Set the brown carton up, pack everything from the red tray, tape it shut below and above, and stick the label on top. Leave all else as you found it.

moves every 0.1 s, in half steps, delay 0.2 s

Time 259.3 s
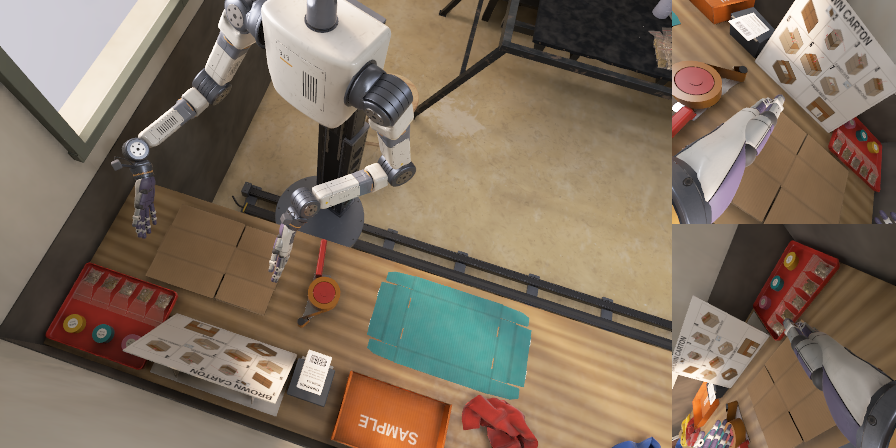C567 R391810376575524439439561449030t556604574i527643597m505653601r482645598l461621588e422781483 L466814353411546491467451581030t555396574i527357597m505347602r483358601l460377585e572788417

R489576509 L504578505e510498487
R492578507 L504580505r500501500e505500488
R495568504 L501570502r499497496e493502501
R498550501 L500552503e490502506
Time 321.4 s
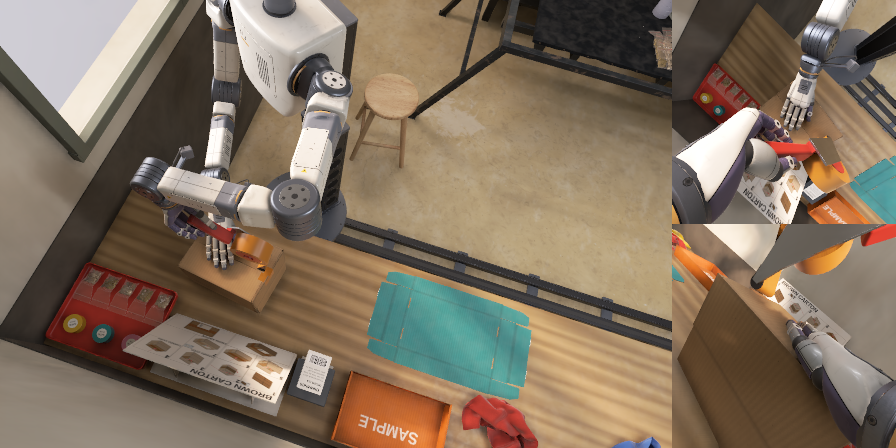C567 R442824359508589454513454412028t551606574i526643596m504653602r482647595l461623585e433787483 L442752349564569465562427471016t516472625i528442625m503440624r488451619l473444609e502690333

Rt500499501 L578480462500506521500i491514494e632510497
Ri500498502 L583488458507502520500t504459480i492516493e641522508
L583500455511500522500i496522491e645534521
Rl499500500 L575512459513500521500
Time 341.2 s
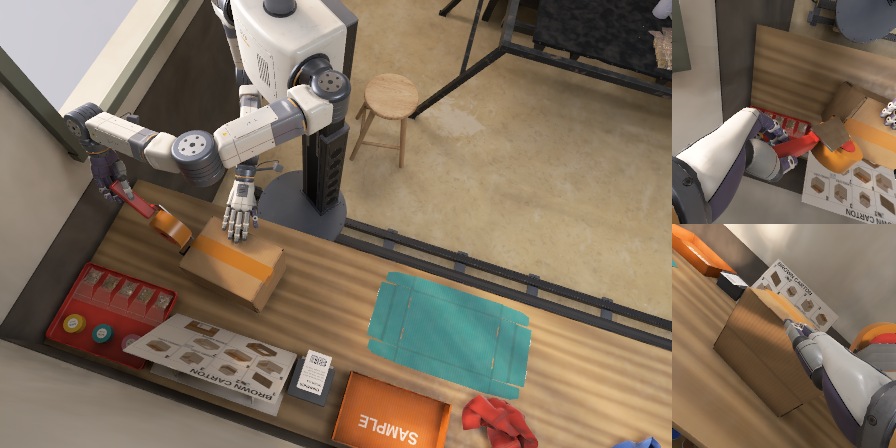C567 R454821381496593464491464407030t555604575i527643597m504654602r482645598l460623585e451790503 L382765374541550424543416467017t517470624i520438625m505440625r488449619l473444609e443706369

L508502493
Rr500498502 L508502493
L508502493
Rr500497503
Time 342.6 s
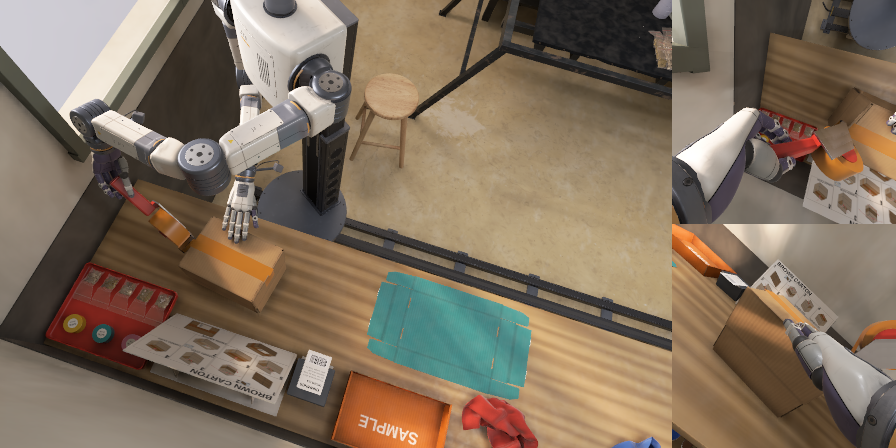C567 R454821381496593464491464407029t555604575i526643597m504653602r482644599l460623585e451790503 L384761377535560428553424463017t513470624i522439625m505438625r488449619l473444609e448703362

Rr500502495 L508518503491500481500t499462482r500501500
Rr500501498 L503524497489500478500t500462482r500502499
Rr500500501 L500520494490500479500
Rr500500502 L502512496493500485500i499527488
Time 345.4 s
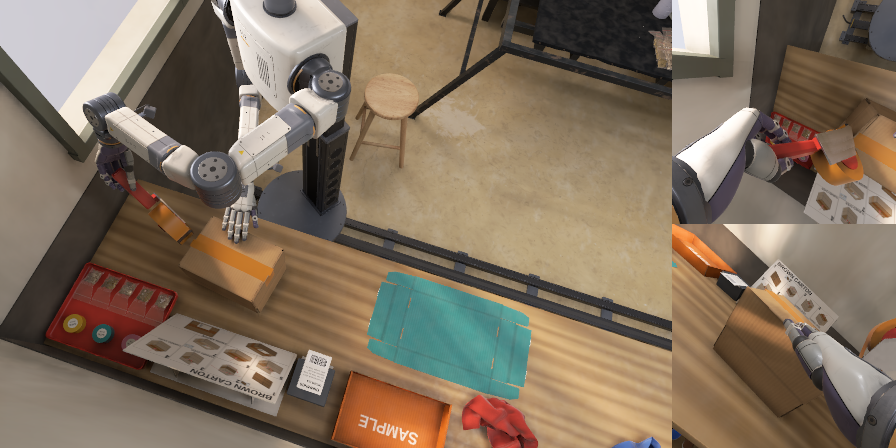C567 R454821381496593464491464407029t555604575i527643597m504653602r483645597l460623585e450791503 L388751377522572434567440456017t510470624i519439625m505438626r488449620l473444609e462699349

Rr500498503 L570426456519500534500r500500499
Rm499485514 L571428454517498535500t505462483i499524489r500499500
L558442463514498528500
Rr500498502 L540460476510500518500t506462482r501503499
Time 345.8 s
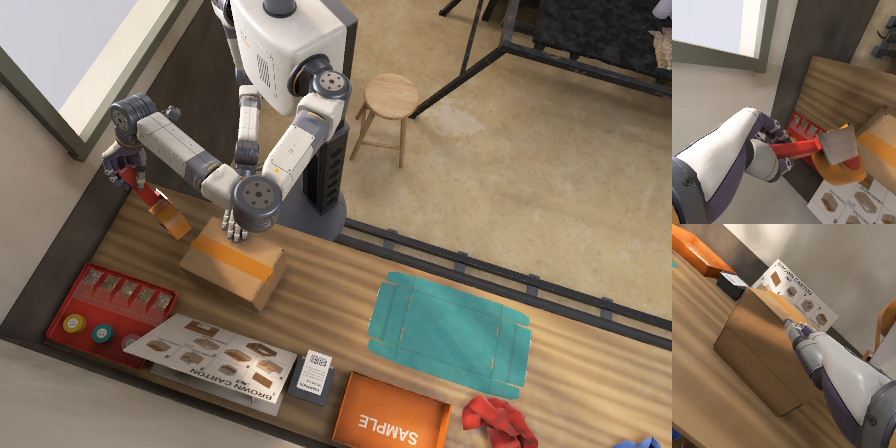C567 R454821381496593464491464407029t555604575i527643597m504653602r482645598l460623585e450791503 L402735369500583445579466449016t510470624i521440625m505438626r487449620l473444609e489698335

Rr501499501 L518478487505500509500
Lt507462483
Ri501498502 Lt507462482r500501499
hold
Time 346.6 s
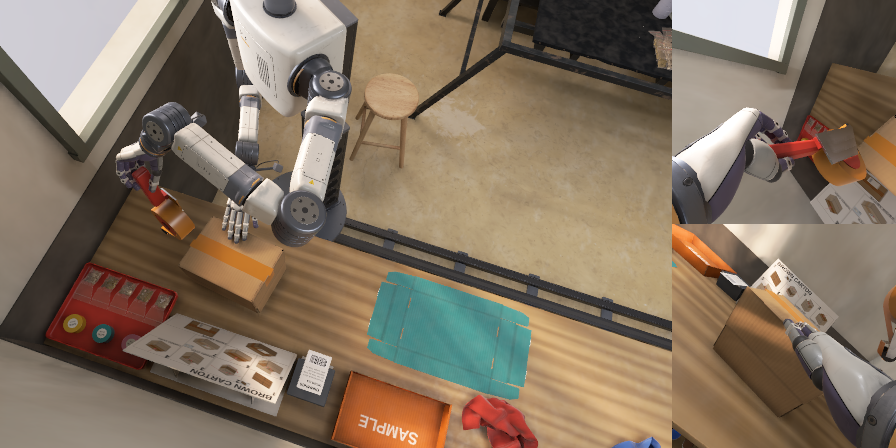C567 R454821381496593464491464407029t555604575i527643597m504653602r483645597l460623585e451791503 L409728365490586450583480448017t512470624i520439625m505438626r488449620l473444609e499699332

Ri500498503 L487514506493494480500
L481524511491490468500i497523489m499514494r500500501e429476522
L476528512487488461500e417474529
Ri500498502 L478530511487488461500e417480535
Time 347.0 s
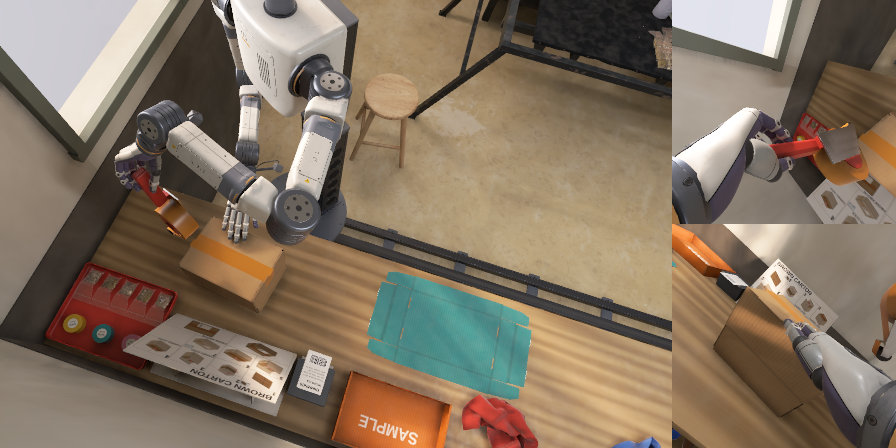C567 R454821381496593464491464407030t555604575i527644597m504653602r482645597l460623585e451790503 L408730366500585447582470452017t514470624i524440626m505438626r488451619l473444609e490696335

L481540511486492462500i504529487m501511496r500497501e419492538
L485552507483494462500e429500537
L488564505483496465500t498463483i503530486m501508497r500498500e436510536
L491568502485498468500t496463482i501529486m501509496e447518533
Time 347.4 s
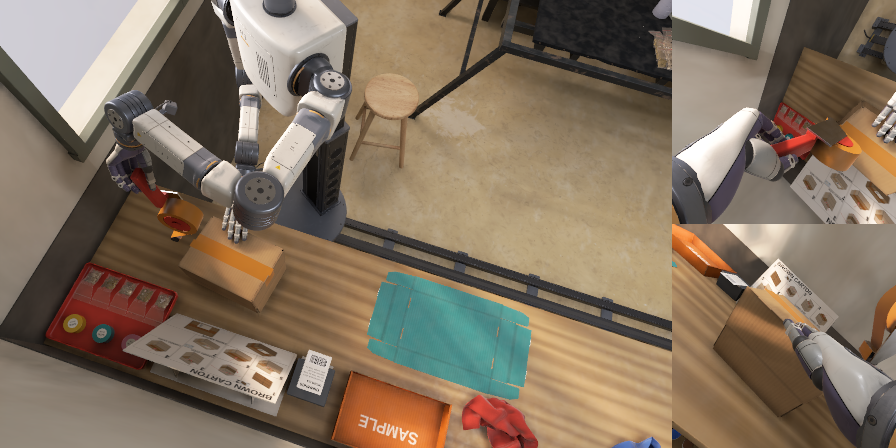C567 R454821381496593464491464407030t555604575i527644597m504653602r482645597l460623585e451790503 L404738368527576440573443462015t520469624i517437626m503441625r488449621l473444609e473694342

Ri500497503 L490562503490500477500i499528487r500502499
L488548505494500490500i498527488r501503499
L488534505501496504500
L488522505509492519500m500511495r500501500
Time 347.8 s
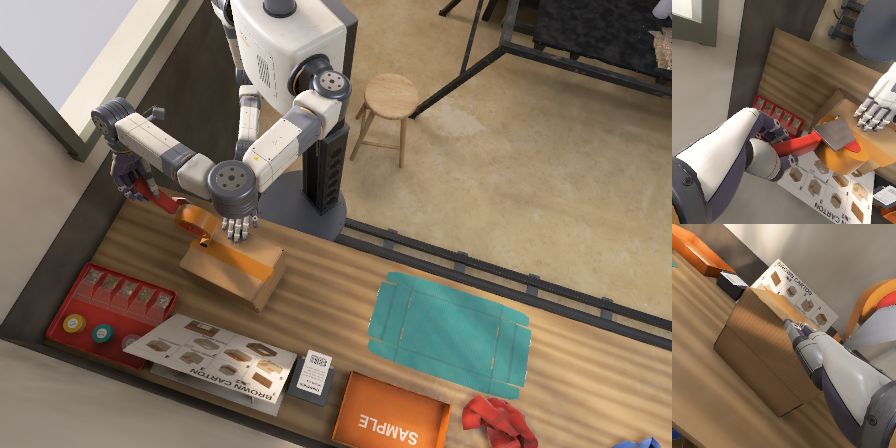C567 R454821381496593464491464407029t555604575i527643597m504653602r482645597l460623585e451791503 L403751369542563435561427469016t519470624i522438626m504440626r488449620l473444609e463699348

L485518505515490529500
L484518503519488534500
L486516502516488531500t505465483m501515493r500501499
L489512502511492525500
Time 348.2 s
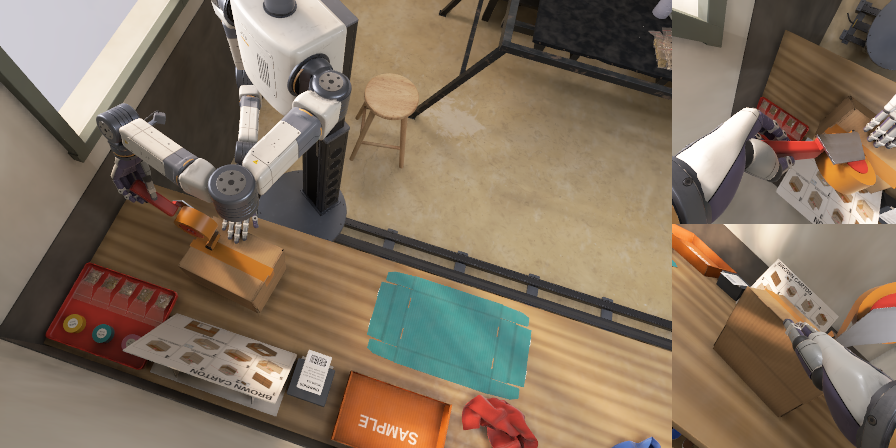C567 R454821381496593464491464407029t555604575i527643597m504653602r482645597l460623585e451791503 L400756371535573442573440468016t511468623i519438626m503436627r487447621l473444609e468703344

Rm499484514 L492508499509496516500t512464484i501524489m502517492r501507497
L494506500505498509500t514463484i501522489r502509496
hold
Lt517462484m500515493
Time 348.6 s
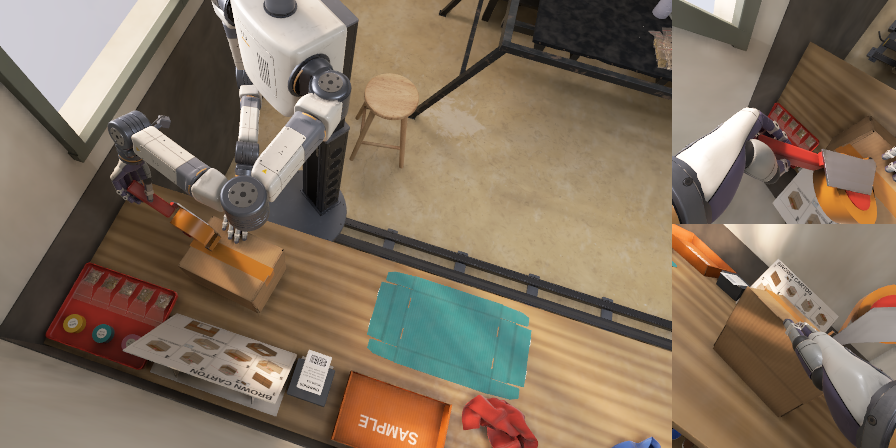C567 R454821381496593464491464407029t555604575i527643597m504653602r482645597l460623585e451791503 L397758372528581448582452469015t505470623i518442625m504437627r487444622l473444609e471705342

hold
L495504494502498506500t518461483r501508496
L488504486499494508500
Rr500499502 L477506483495490512500
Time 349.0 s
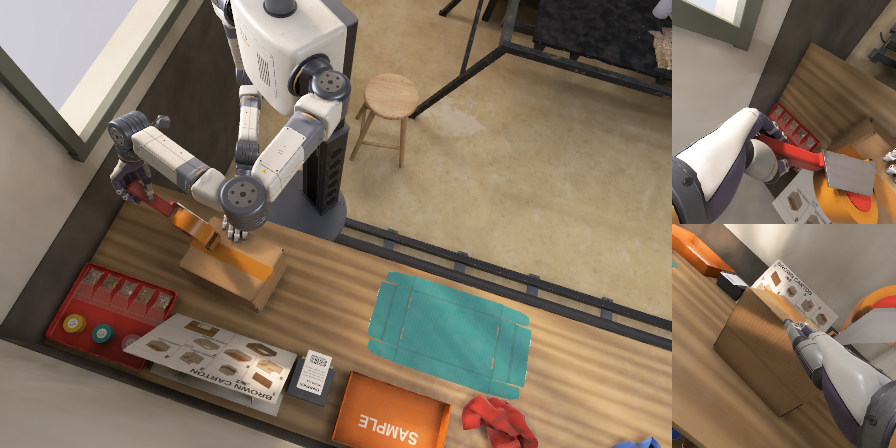C567 R454821381496593464491464407029t555604575i527643597m504653602r482645597l460623585e451791503 L397758372528581448583452470016t506470623i518442625m504438627r487444621l473444609e471705343

L469506482490488513500t518461482r501506497
Rm499485515 L465506490492490512500
Ri500498503 L467504502498494510500
Rr500499501 L471504509501498507500t519460482r501505498
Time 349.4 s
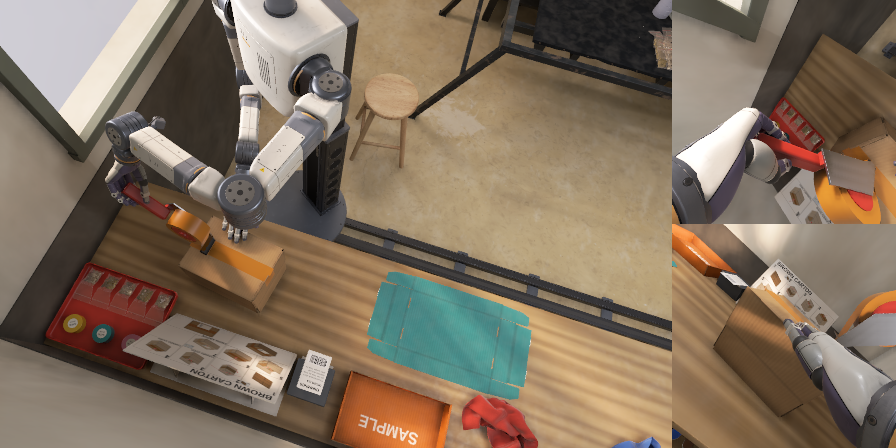C567 R454821381496593464491464407029t555604575i527643597m504653602r482645598l460623585e451791503 L393758369528579446587455479016t507470623i518441625m504438627r487445620l473444609e467705345

Rm499485514 L477504510e488500508
Rm499486513 L484504506e497498503
Rr500499501 Le503500497
Rr500499500 Lt519460481
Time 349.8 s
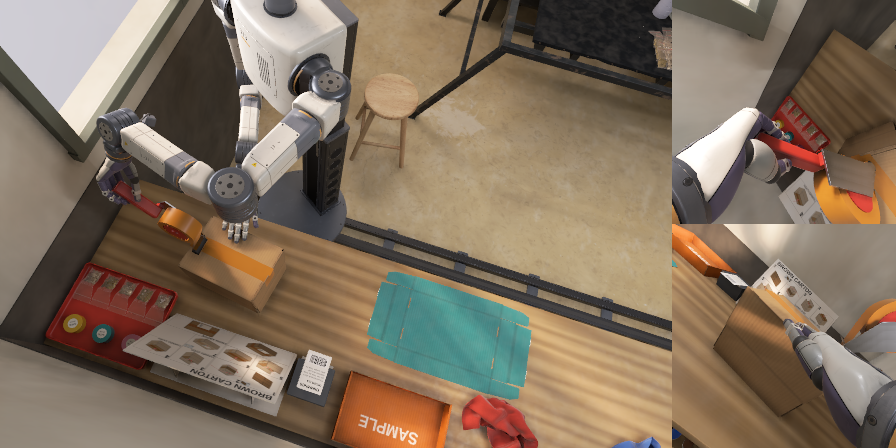C567 R454821381496593464491464407030t555604575i527644597m504654602r482645597l460623585e451790503 L388758371529579445588455482016t508470623i518441625m504438627r487445620l473444609e463705348

Rm499485514r500499500
Rr500498501
Rm500484514r500498502 L494506502503502503500
Ri500498502r500499502 L489504509501502502500
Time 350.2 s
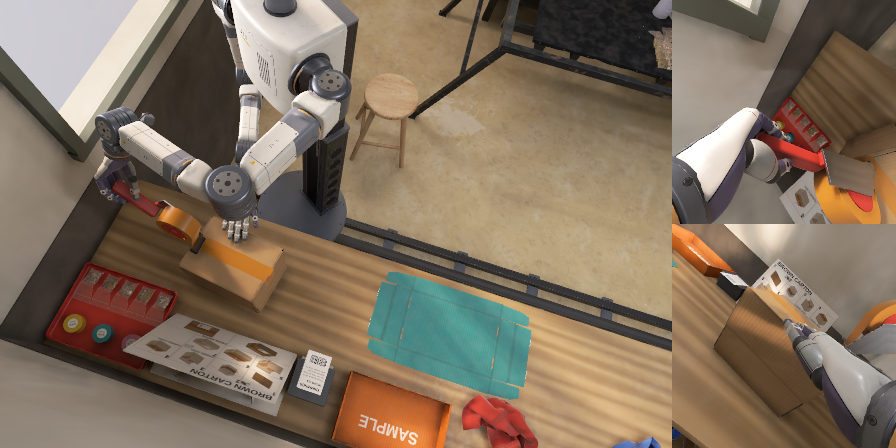C567 R454821381496593464491464407030t555604575i527644597m504654602r482645597l460623585e451790503 L387758372528579445588456482016t508470623i518441625m504438627r487445620l473444609e463705348

Rr500500501 L486504517502506496500t519460480i502523489r500504498
Rr500499502 L481504524501508489500
Rr500498502 L480502523500512479500t516462481m501515492r500503499
L485500516498516470500t511463483i497524490m501516492r500500501
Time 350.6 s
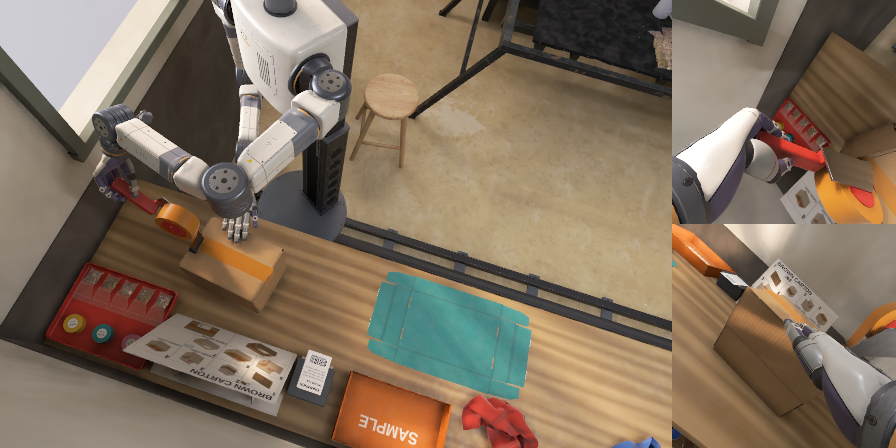C567 R454821381496593464491464407030t555604575i527644597m504653601r482645597l460623585e451790503 L386758375531577444585451479016t514469623i521438626m504437627r487446619l473444609e458704352

L489500509497516463500t505464483
Rm499484515r500498502 L492500507496516461500
L501504507497522469500t496466484i497529487m500510494r501501500
L514510507496528483500t493467485i498530487m500508496
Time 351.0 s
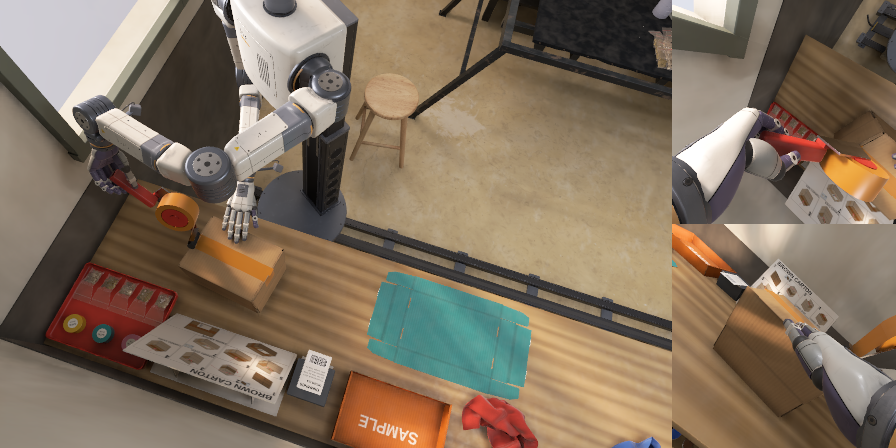C567 R454821381496593464491464407030t555604575i527644597m504653602r482645597l460623585e451790503 L383758378543566439567431472013t527466623i522435627m504443625r487447620l473444609e448703363

Ri500497503r500498503 L517518504494526490500t491466484m500505498
L515524503490518488500t489465483i498529487m500502499r500501500
L505528503488510484500
L497526503489504481500t487466483i499530486
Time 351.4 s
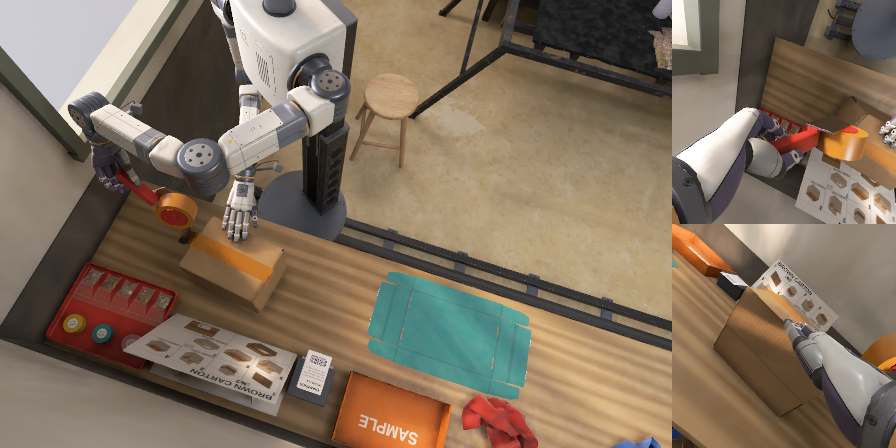C567 R454821381496593464491464407029t555604575i527643597m504653602r482645597l460623585e451790503 L385760379539559429552422465011t530467623i520436626m504446623r488448619l473444609e447705364

Rr501499501 L493518501493502482500
L497508500497500490500t487465483i498528488r500501500
Rr500499501
Rr500498502 Lt487463482i498528488
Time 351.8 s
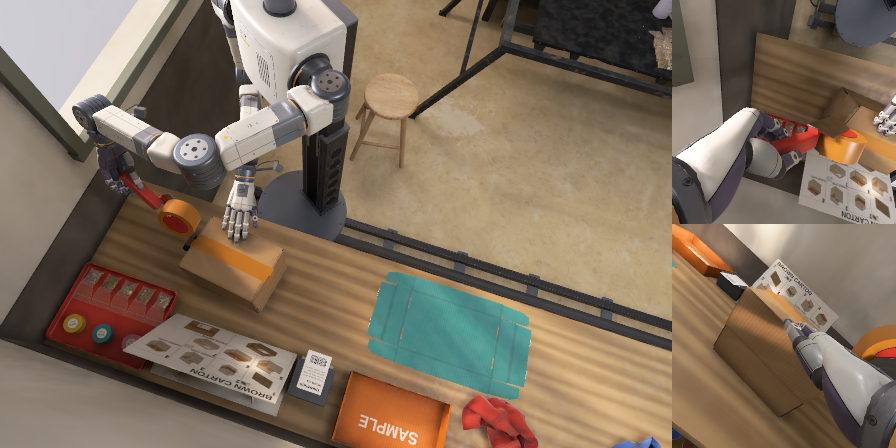C567 R454821381496593464491464407029t555604575i527643597m505653602r483645597l460623585e451790503 L385765380542550424542415468013t527468624i522437626m504445623r488449620l473444609e443707369

hold
Rr500498502
Lt488463481i499529487m501506498
L503498497
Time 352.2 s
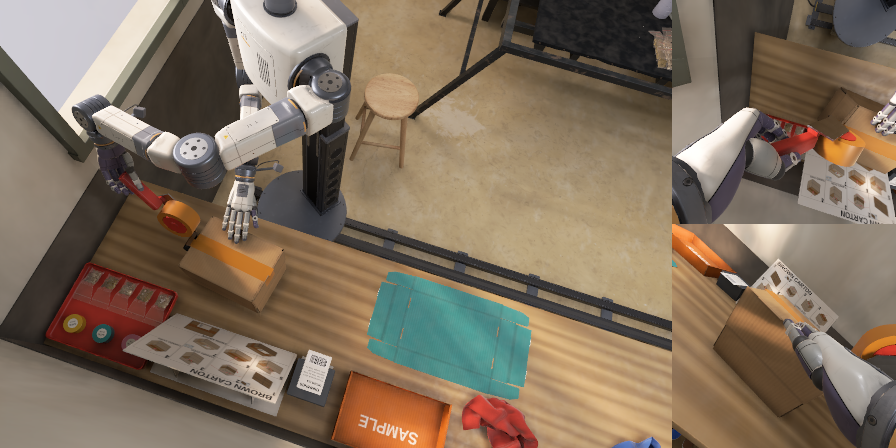C567 R454821381496593464491464407029t555604575i527643597m504653602r483645597l460623585e451790503 L385765380542550424543416468014t524469624i520437626m503443623r488450620l473444609e443707369

Ri500498503 L507498496
L512496495t490462481i497526489m501508497
L512498495i497524490
Ri500499502r499498502 L509500495
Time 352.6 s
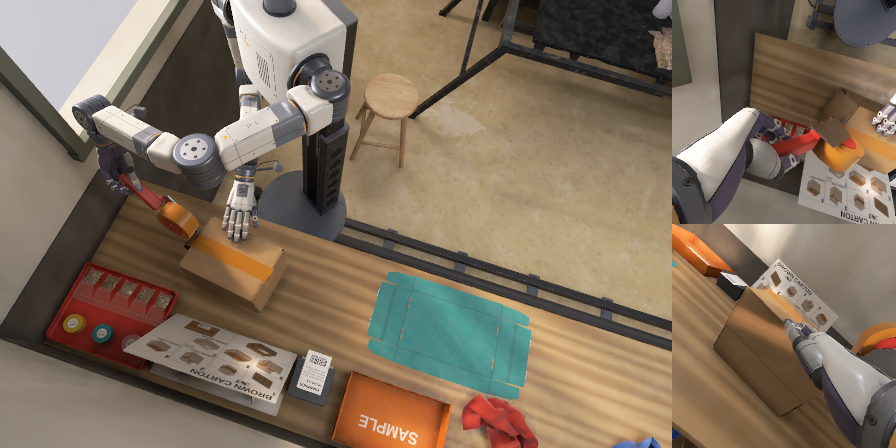C567 R454821381496593464491464407030t555604575i527644597m505653602r483645597l460623585e451790503 L386765380541551424544416467016t521470624i523437626m504442624r488450620l473444609e444707368

Ri500498502 L506500495i497525489
Ri500497503 Li495524490
Ri500498502 Li493524491
hold
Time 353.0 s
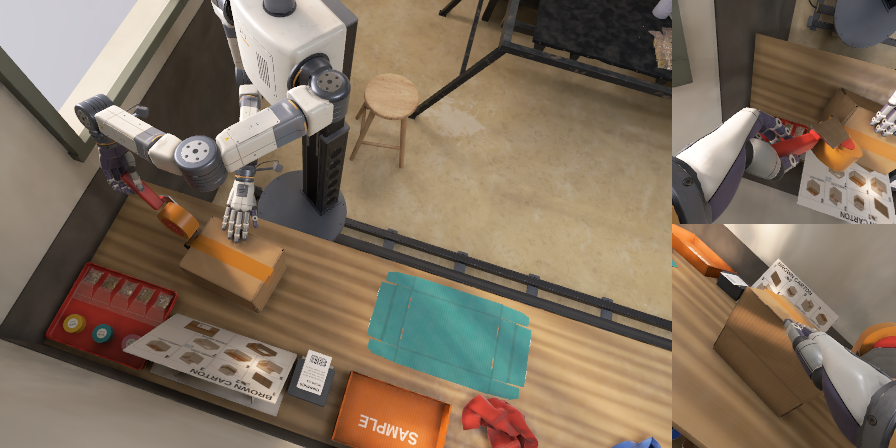C567 R454821381496593464491464407029t555604575i527643597m505653602r482645597l460623585e451790503 L387764380541552425544417467017t520470624i529436626m504440625r488450620l473444609e445707367

Ri500499500m499485514 L497492497500500500500t494464482i496529488m501513495
Ri500499500 L490482501504500507500
Ri500499500 L487462498506500513500
Ri500499499 L492444494507500518500i493525490
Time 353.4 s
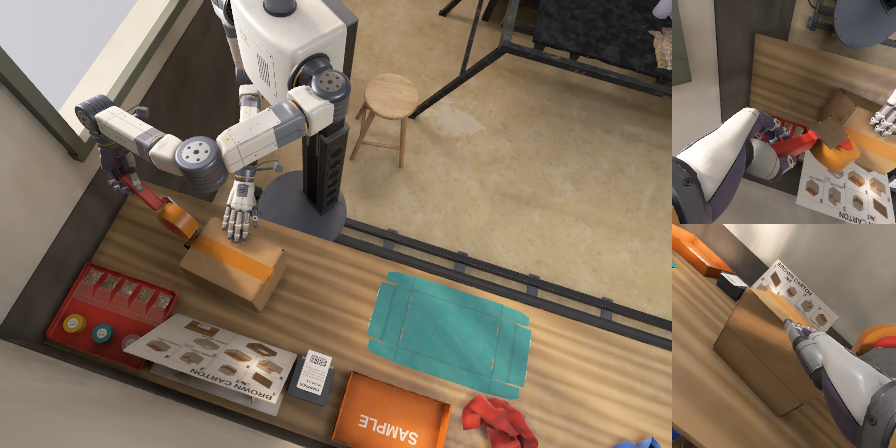C567 R454821381496593464491464407029t555604575i527643598m504653602r482644598l460623585e451790503 L386763380540554426546418466017t515469624i525436626m504438626r488450620l473444609e446706365

Ri500499499r500499501 L508436485506496513500t499462482i492522490
Ri500499498m499486514 L524438476502492506500t504463483m500516494
Ri500500497 L542456466501484502500t508464483i499525488m501517493
Ri500498500m499486514 L556476457502480499500t508464484i502528487
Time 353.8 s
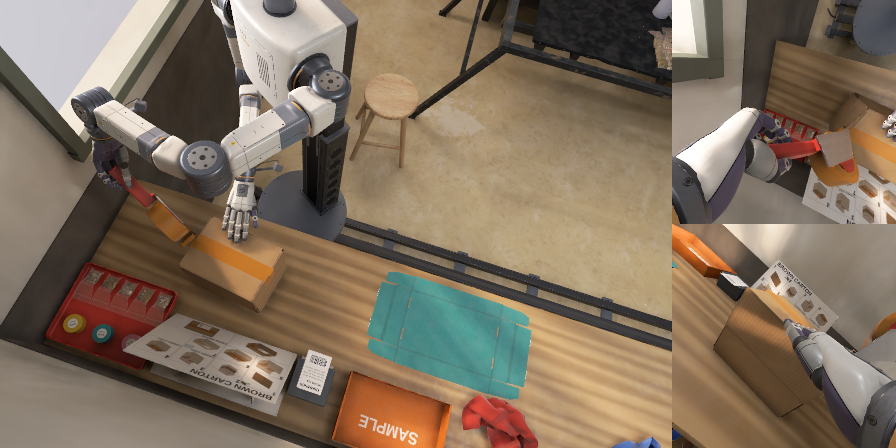C567 R454821381496593464491464407029t555604575i526643598m504653602r482644598l460623585e451790503 L387752378534562430556426462017t507469623i518438625m504436626r488450620l473444609e452700358

Ri500499498m499484515 L561500458499484496500
Ri500500498m499483516r500498503 L555516466498492494500t507463483i497524489m500516493
Ri501500500r501498503 L534528478
Ri500500502m500483515 L511532491499498498500t509463483i496523490
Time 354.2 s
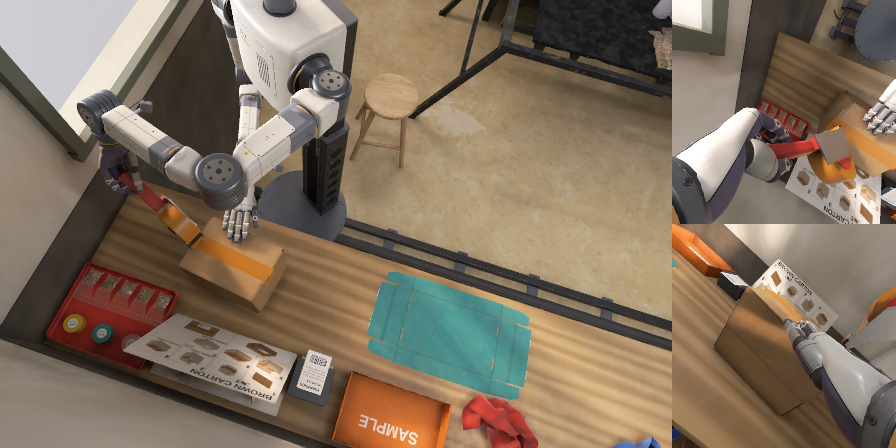C567 R454822381496593464491464407030t555604575i526643595m504654601r482645597l460623585e451790503 L399749371542563434561427468017t508469623i523439625m505437626r488450620l473444609e461701349

L492528499500492513500t511463483i491518492m500517492
Ri500499503m500484514 L484520503502486524500t513463483m500518492e521508485
L484514503506484532500t514463483i492520491
Ri499498504 L484514503507484536500i495523489
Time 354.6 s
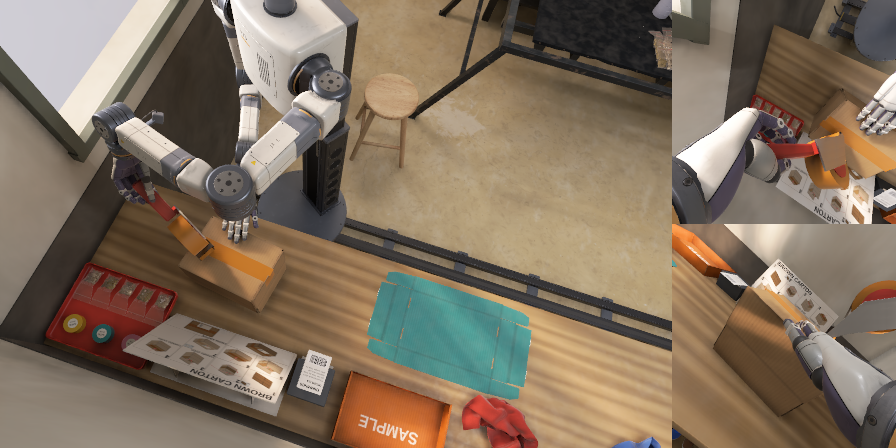C567 R454821381496593464491464407030t555604575i527643595m505654601r483645597l460623585e451790503 L401755369540566437567432471016t507469623i526441625m505436626r488450620l473444609e465704346

Ri500499502 L481514506509484535500t516464483
L477514507506488529500t517465484m499521490
Ri500499501 L471510509504494517500t519466484i492521490r500502499
L467506510502498509500
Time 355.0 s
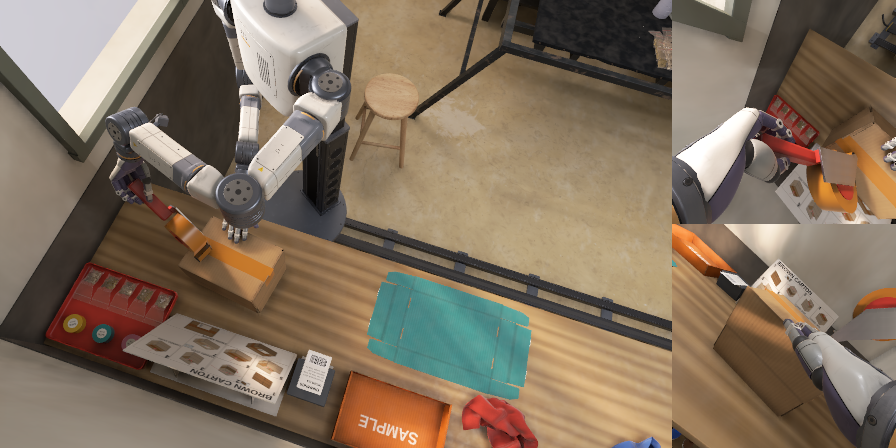C567 R454821381496593464491464407030t555604575i527644596m504654601r482645597l460623585e451790503 L397757371530578444584451477013t506466622i528442625m507434628r488449620l473444609e469707344

L469502510t521466484i492522489m497523488
Ri500499502r500498502 L478502508i497524488r501500500
Rm499484515 L489502502
L496502498
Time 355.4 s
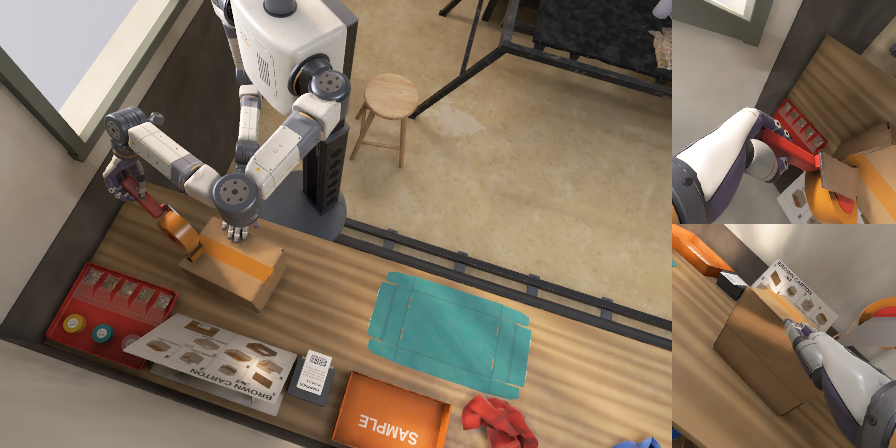C567 R454821381496593464491464407030t555604575i527644596m505654601r483645597l460623585e451790503 L391758374527579445587456478014t507466622i524440625m505434628r488451619l473444609e465708347

Ri500497504 L499502496503500503500t520464482m502521489r499499501
Ri500496505 Lt518463482m502518491r499500500
L499504496503500500500t506463482i502528488m502510495
Ri500496504 L498496494501500492500t492466484i503529487m501504498r500499500
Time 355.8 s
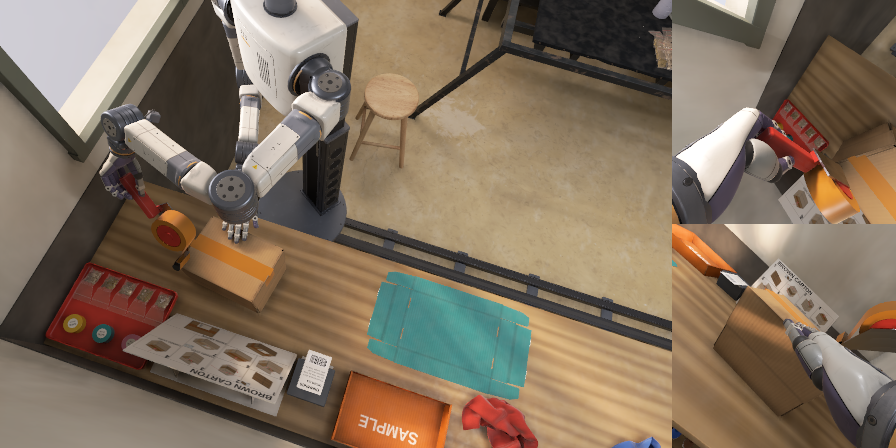C567 R454821381496593465491464407030t555604575i527644597m504654601r482645597l460623585e451790503 L390758374527579445587456479012t526469624i517438625m503445623r488450620l473444609e464708347

Ri500495504m499484515 L495488491500502482500t482475489i503531485m501499500
Ri500499500r500498502 L493486485499502469500t479475490m500501500r500500501
L491486481499502459500t478474488i500531485m500501500r500501500
L491482481500502457500t479471486i500531485
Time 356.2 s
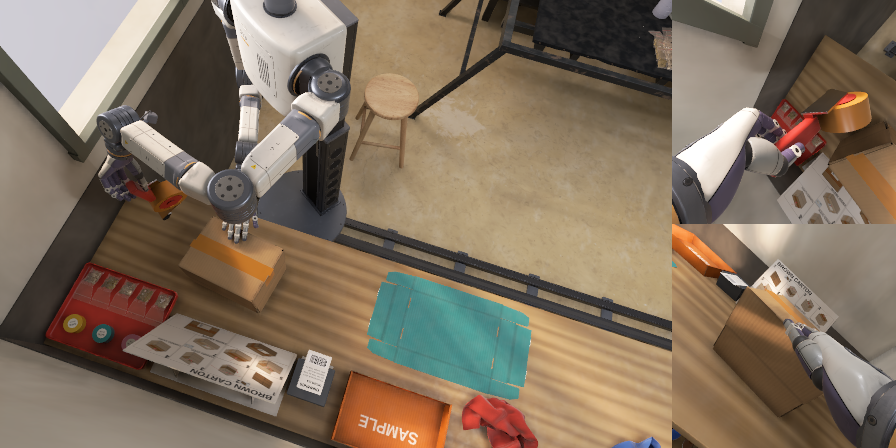C567 R454821381496593464491464407029t555604575i527643597m504653602r482645598l460623585e451790503 L390757373533577446583448478004t537462621i520437626m505448621r488449620l473444609e461706350

Ri500498502 L498480486504502459500t481468484i500530486r500498501
L519476491512498468500
L539470496521496479500t482466483m501505497r500498501
Ri500499501 L550476491521496487500e532494470
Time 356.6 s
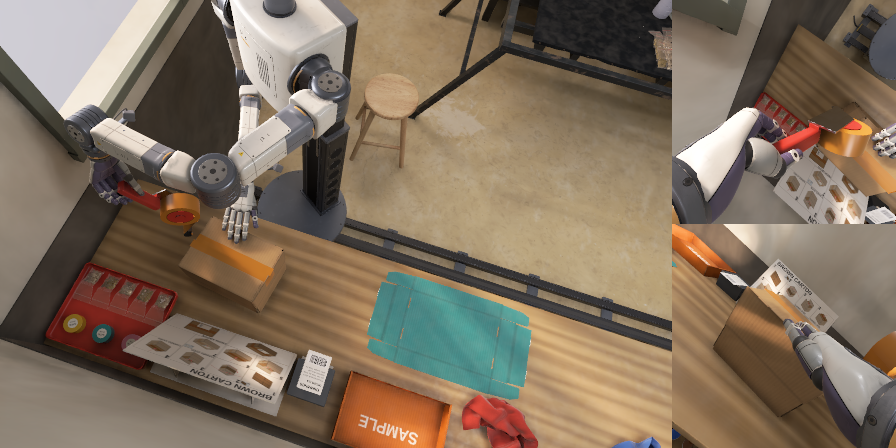C567 R454821381496593464491464407030t555604575i527643596m505654602r482645597l460623585e451790503 L390754369554565447564427476010t530466623i520438625m504445624r488449620l473444609e453704356

L552488487515496493500t484464482i499528487m501507497e537488466
Ri500499502e498502491 L539496487509498495500e533484471
L525502489e524484482
L510502494t488462480i498526488
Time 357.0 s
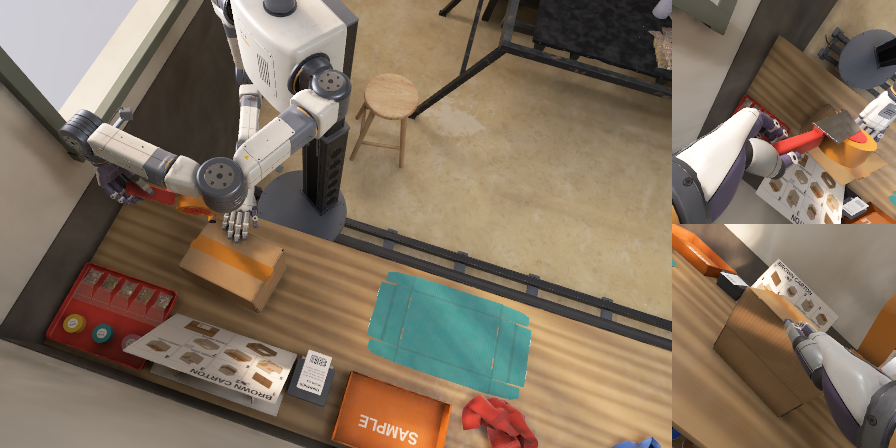C567 R454821381496593464491464407030t555604575i527643596m504654602r482645597l460623585e451790503 L401749368560568456560427468014t524469625i521439625m505442624r488448621l473444609e461702350

Ri500498503
Rm499483515 L500500497500500494500
Ri500498502m499483515
Ri500497503
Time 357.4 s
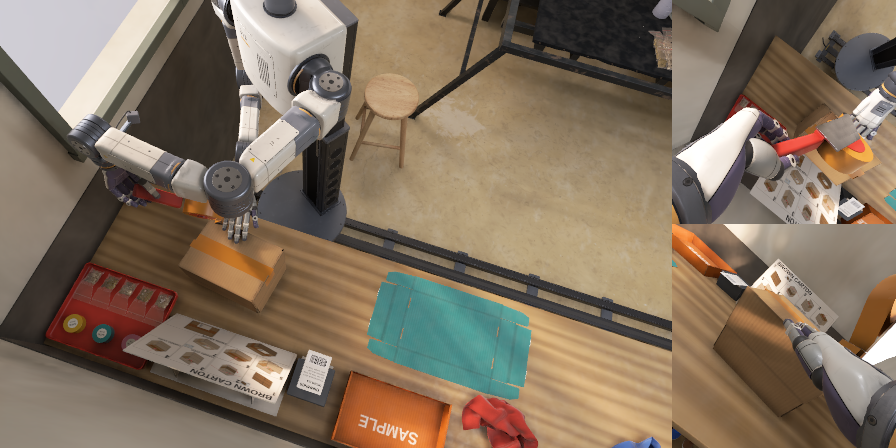C567 R454821381496593464491464407030t555604575i527644596m504654602r482645597l460623585e451791503 L403750368560568457560427467016t519470625i519439625m505440625r488448621l473444609e462701348

Ri500497503r501498503
Ri500498502
L501500502497502497500
Rm500483514r501499502 L503500503493508501500
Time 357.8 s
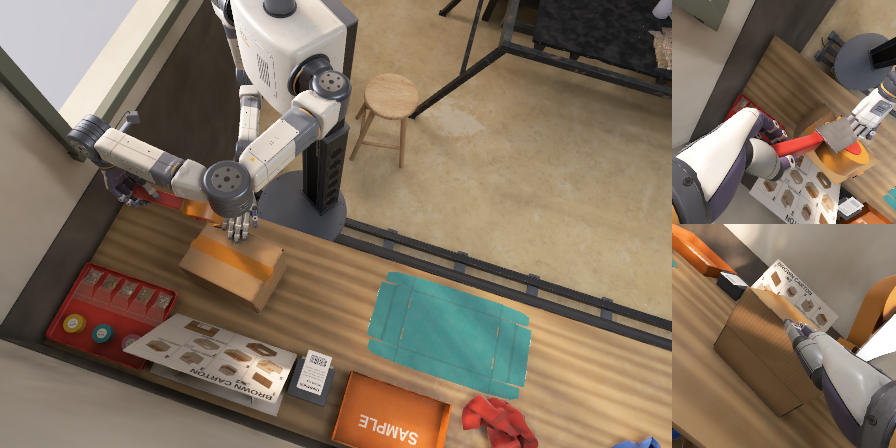C567 R454821381496593464491464407029t555604575i526643597m504653602r482645598l460623585e451791503 L403750367560568457559427467016t519470625i519439625m505440625r488448621l473444609e462701349

Rr501499501l500500499 L504500507487516503500
Ri501498502 L506500513480524507500
Rm500484515r500499501 L506502516478524508500
Rm500484515l499500499 L505504515481520506500
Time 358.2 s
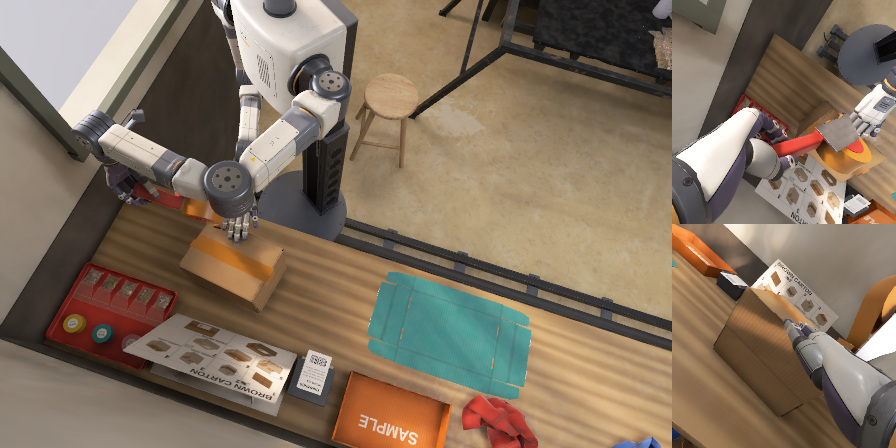C567 R454821381496593464491464407030t555604575i526644596m504653601r483645597l461622586e451791503 L403750369554566448560427468016t518470624i519439625m505440625r488448621l473444609e463699348

Rm500484515r500498502l499501499 L502512509489512502500
Rm500482517 L498524504494506500500
Ri500496504l498501498 L496530501501502502500t495461481r500502499
Ri501496505r501497504l497501498 L493530504509502513500
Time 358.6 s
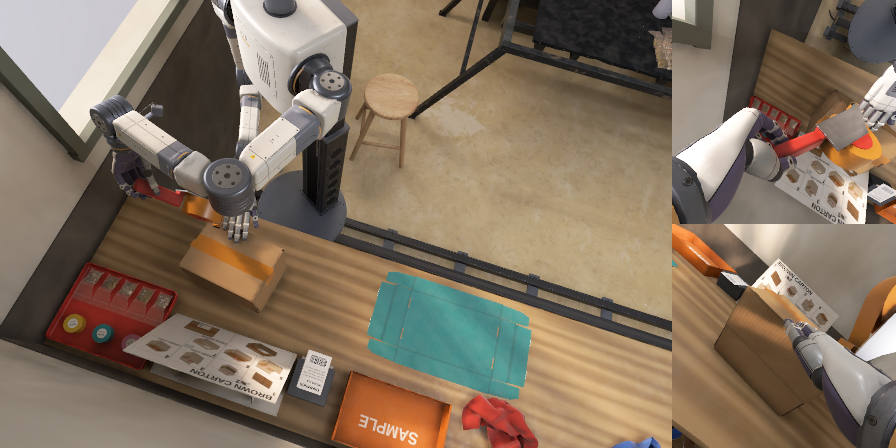C567 R454822381496593464491464407031t555604575i527645595m504654600r482646596l462622586e451791503 L403750371543563435560427469016t515471624i519439625m505440626r488447621l473444609e463699348

Ri501496505r501496505 L493528504512502524500
Rm501480518l497500499 L494530502516500531500
Ri501495506m501480519r501495505l497500499 L496526501516500528500t504461482i500522490m500513494r501505498e542524469
R493516501514500498500r501495505l496500499e488498486 L498522501513500521500t508461482i500520491r501507497l498502500e534518478
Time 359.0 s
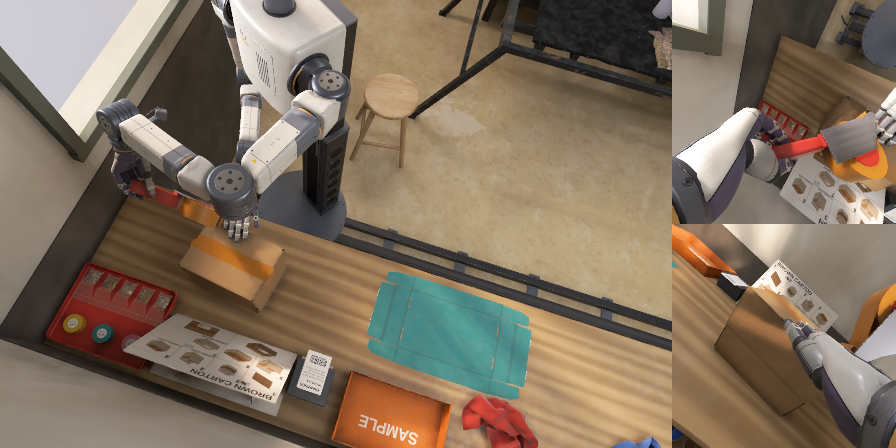C567 R454822382496593464490463407031t555604575i526645595m503655600r482646596l462622586e452791503 L400755373532572439570438464016t506471623i519442624m505439626r487445622l473444609e468703345

R493516501i502495506m501479519 L498520501508500512500t513460483i499516493e522512486
Rm501481517r501497504l497501499 Lt515459483i496509497m500511496l499506499
Rr501497504 Lt518458483i495505498
Ri501497503m501482516r501498503l498501499 Lt519458482i498510495
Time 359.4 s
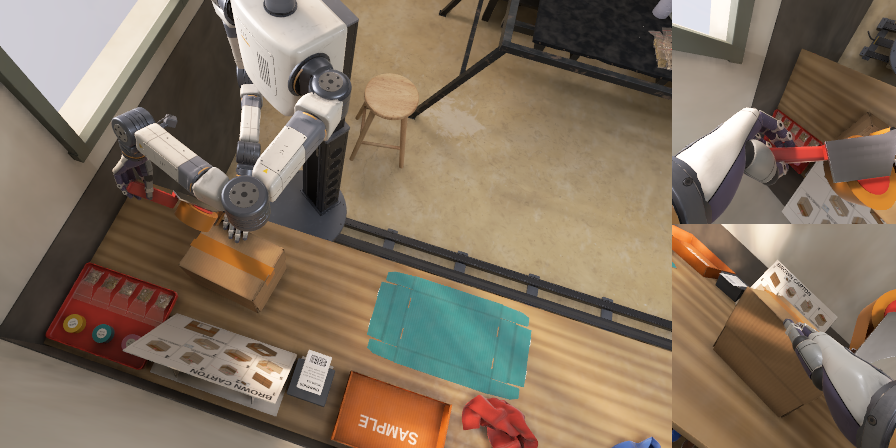C567 R454821382496593463490463408029t555604575i527643598m504653603r482644598l460621586e451790503 L398757374521580444578451460013t500473622i524448623m505441624r487445622l470440610e471705342

Rm501482515r500498502l498501499 Lt520458482i498512494r502506497l501505499
Rl499501499 L499510496501498502500
Ri500498502l499501499 L495506497499498496500t521457481
Rm500483514 L484498500497498490500t522457481i499513494m499510496r501507497
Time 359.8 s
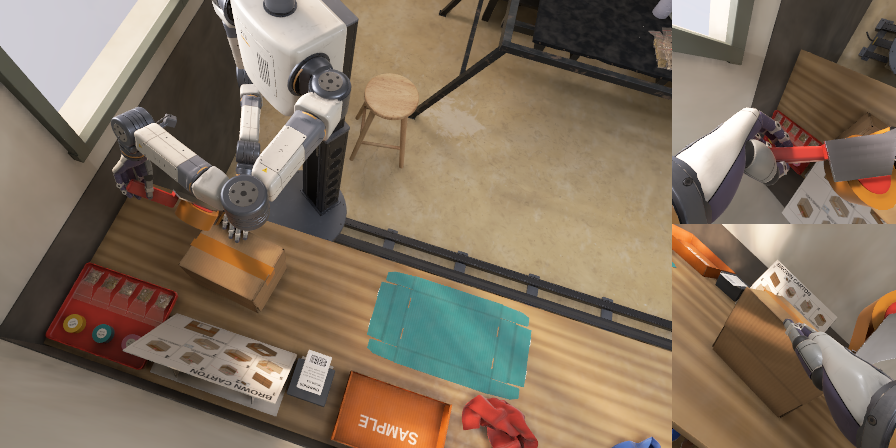C567 R454821382495593463491463408028t555604575i527642598m505652604r483643599l459623585e451790503 L398757374522580444577450460014t502473623i521447623m505441625r487445622l470440610e471704343

Ri500498501m500484514r499499501l500501499 L474488504491500484500
Ri500499501m500484513r499500500l501500500 L474474504490500482500t520457481i499516493m499511495l499502499
Ri500499501m500485513l502499501 L483466499491500484500t518459481i499520491m500513494r501505497
L497460490494500490500i500524489r501503498l502499500
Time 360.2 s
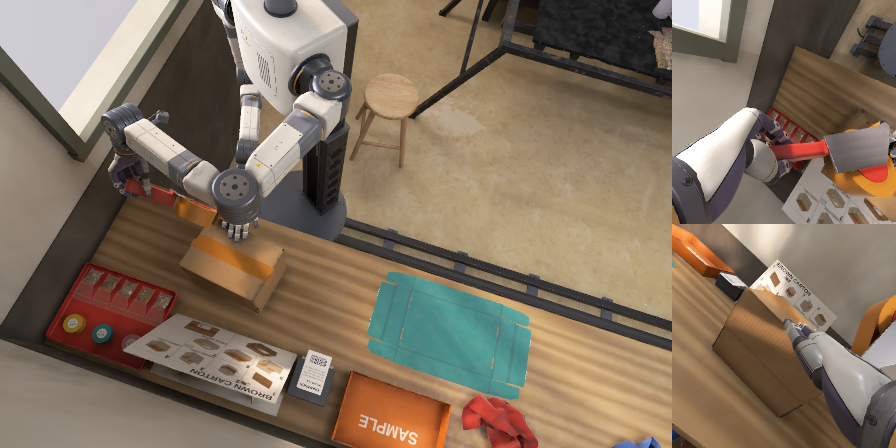C567 R454821381496593464490463407028t555604575i527642598m505652603r483644599l458624584e451790503 L395755375531574440571440462016t509470623i520441625m504439626r487446622l471444609e462701348

Rr499499501 L506456482495500494500t508463482i502529487r500499500
Ri499498502m499484514r499499501 L522456476500500500500t491468484m501506497r500500501l502500500
L540462470508502512500t482476488i504536483m501501500r500501500l501502500
L558472463514504522500t480475488r500501500e597498435
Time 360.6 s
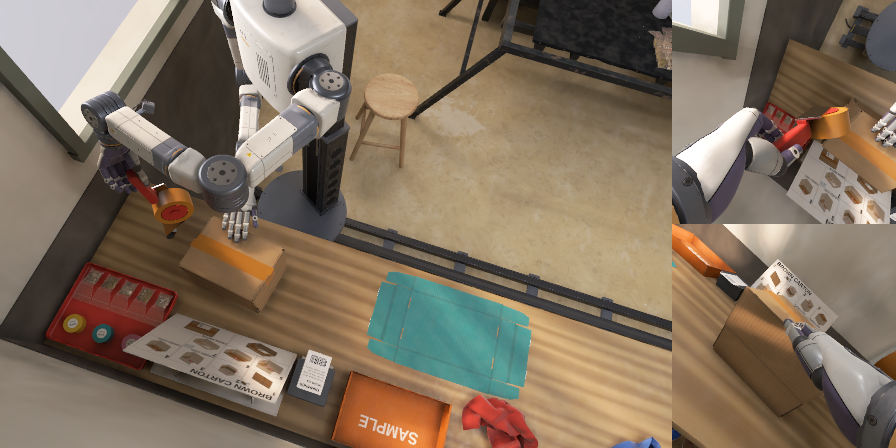C567 R454821381496593464491464407029t555604575i528643597m505653602r483645598l460623585e451790503 L395746373536569437566434465003t535459620i516434626m504448622r488449620l472444609e462696349

Rm498484515r499499501 L567478458518504530500t480474487i501535484r500498501e620506431
Ri499498502 L571480457520504533500t481469484i499533485l500499500e637518435
Ri499498502 L571484460523504533500t486465482i498530486m500507497e644526447
Ri499498503m499484515 L570484461522504531500i498528487e649526461
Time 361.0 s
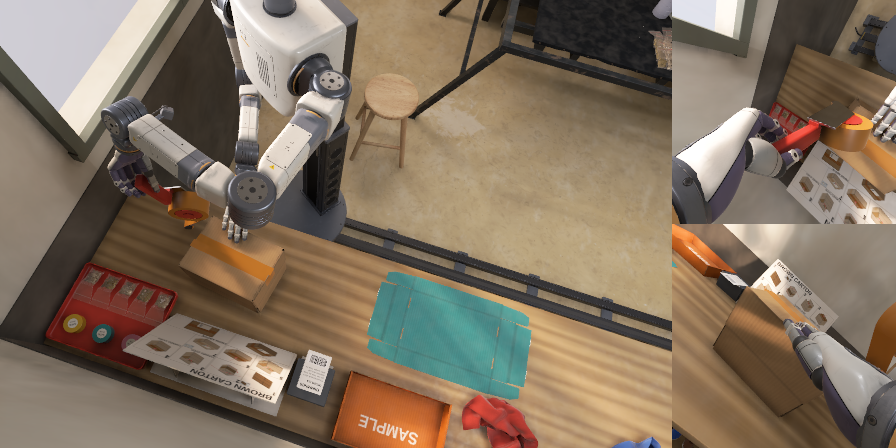C567 R454821381496593464491464407029t555604575i527643597m505653602r482645597l460623585e450790503 L407740366520581444576452457014t525468624i522436626m504442624r488449620l473445609e487698335

L571484460520504533500i498527488m501512495l500501500e656526476
L562486465516504528500
L547490472513504521500
Ri499498502 L527494482509502511500
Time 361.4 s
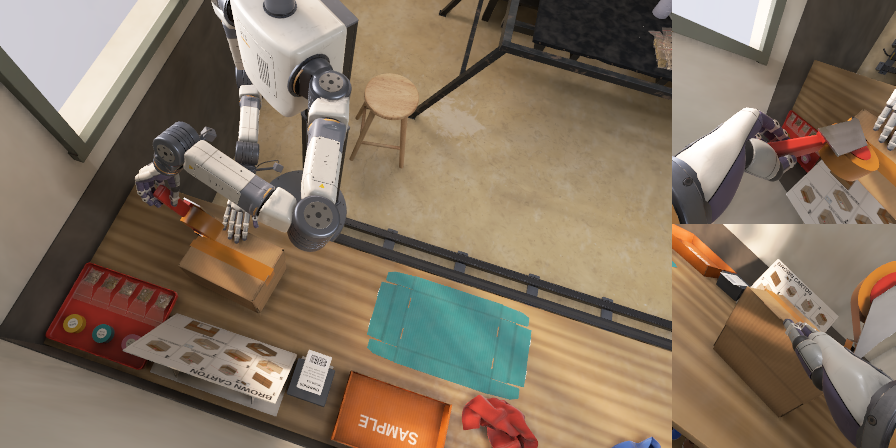C567 R454821381496593464491464407030t555604575i527644597m504654602r482645597l460623585e450791503 L422737358496590457584480449016t516469624i522438626m504438625r488448621l473445609e518704331

Ri500498502 L508498491505500503500t499463482i497524489m500515494l499499500
hold
hold
Lt504463483i500525488m501516493
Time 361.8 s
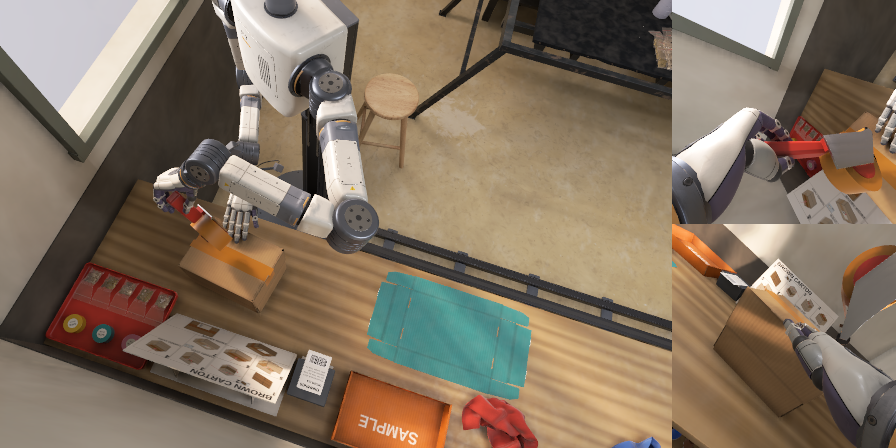C567 R454821381496593464490464407030t555604575i526644597m504653602r482645597l460623585e450791503 L427736355487591462584490447016t511469624i521439626m504437626r488448621l473445609e527705331

Rm499484514 L500498497500500500500
L499500498
L497504497500496500500
R497522503r500498501 L495510494500490500500
